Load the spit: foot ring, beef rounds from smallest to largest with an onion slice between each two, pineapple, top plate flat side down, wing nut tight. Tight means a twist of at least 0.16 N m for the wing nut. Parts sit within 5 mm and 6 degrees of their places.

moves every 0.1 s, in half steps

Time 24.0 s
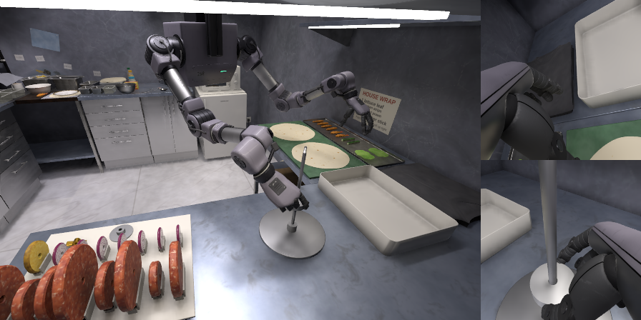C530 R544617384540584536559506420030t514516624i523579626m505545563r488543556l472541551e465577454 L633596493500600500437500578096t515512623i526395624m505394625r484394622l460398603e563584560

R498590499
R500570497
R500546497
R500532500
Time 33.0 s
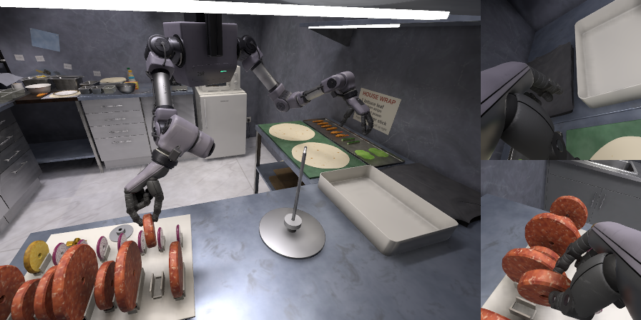C530 R446597351515591461403506476005t513533623i522562625m505544564r488542556l473539552e434585445 L633596493500600500437500578096t515512623i526395624m505394625r484394622l460398603e563584560

R533428519504498481500
R554442510507496470500
R566452504507496463500
R568460503508496462500
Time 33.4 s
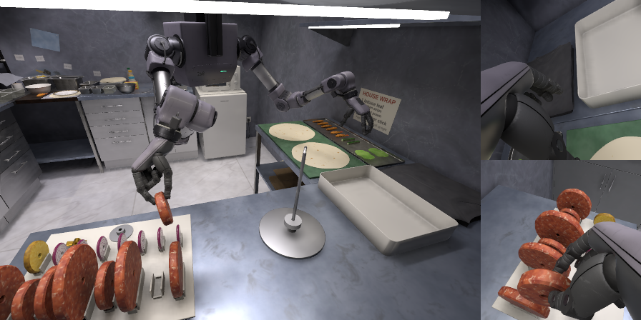C530 R457584354533587465407525474005t513533623i522562625m505545563r488542556l472539552e438581441 L633596493500600500437500578096t515512623i526395624m505394625r484394622l460398603e563584560

R571460505508496462500
R571462505510494463500
R571464508511494461500t506514496i499485494r500501500l500501499
R570466509511492461500
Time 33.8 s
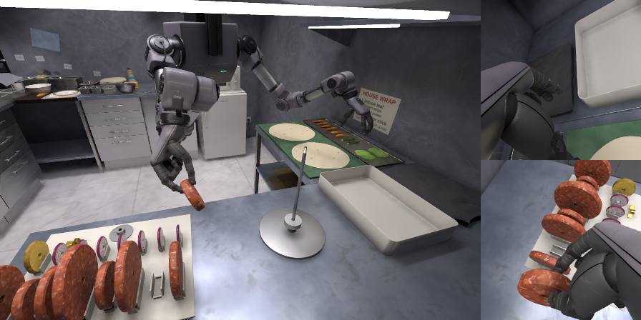C530 R473576356557577472418551474005t514533623i522562625m505545563r488542556l472540551e442576437 L633596493500600500437500578096t515512623i526395624m505394625r484394622l460398603e563584560

R572468513511492461500
R571470518513492462500
R570472519513492462500
R568476523514492463500
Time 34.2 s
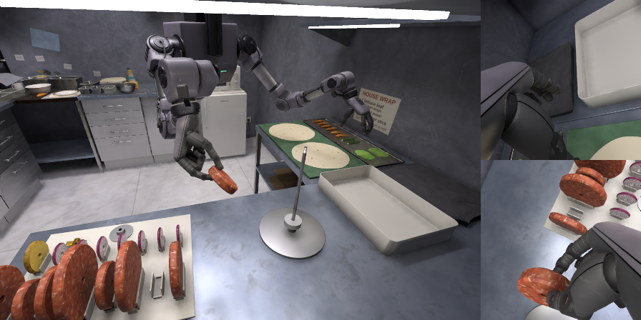C530 R489569359577561482437573475006t515532624i522561625m505545563r488543556l472540551e444572435 L633596493500600500437500578096t515512623i526395624m505394625r484394622l460398603e563584560

R567478524516492465500
R569480528517492463500
R569482531517492463500
R567486534519492464500
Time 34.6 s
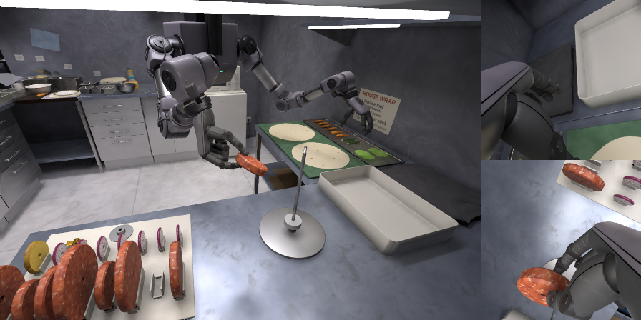C530 R504564366591540492459589482006t515532624i522561625m505545563r488543556l472540551e445572435 L632596493500600500437500578096t515512623i526395624m505394625r484394622l460398603e563584560

R567488537519492467500
R566490539522494467500
R566490541522494467500
R565492543524492468500
